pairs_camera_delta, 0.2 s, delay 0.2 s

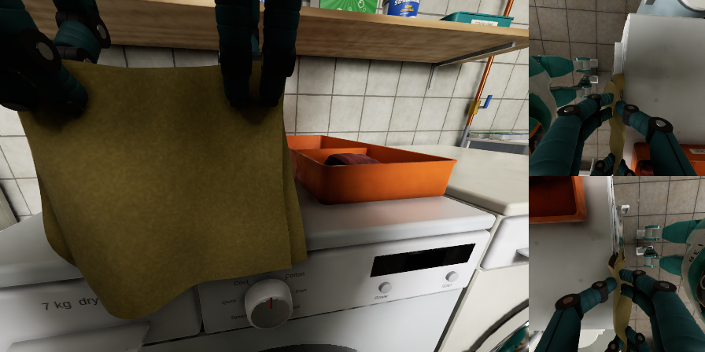R -9 -66 124, 0 95 32, 17 32 -93, 1, tips 0 -8 143, 12 10 146, -12 10 146. L -121 -56 102, 0 95 32, -17 -31 94, 0, tips 0 5 145, 12 -11 147, -12 -10 147. Base. Head -10 18. Camera 119, 0 -95 -31

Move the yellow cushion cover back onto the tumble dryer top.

R: position x=-6 y=+20 z=+44 rotation rx=-2.8 ry=+0.7 rz=-0.7 grip=-1 thumb thumb_x=+0 thumb_y=+23 thumb_z=-13 index index_x=+0 index_y=-19 index_z=-9 middle middle_x=+0 middle_y=-21 middle_z=-11 | L: position x=-6 y=+19 z=+44 rotation rx=-2.8 ry=+0.2 rz=-0.5 thumb thumb_x=+0 thumb_y=-27 thumb_z=-17 index index_x=+0 index_y=+23 index_z=-12 middle middle_x=+0 middle_y=+23 middle_z=-12 | base forward=+0 left=+0 turn_left=+0.0
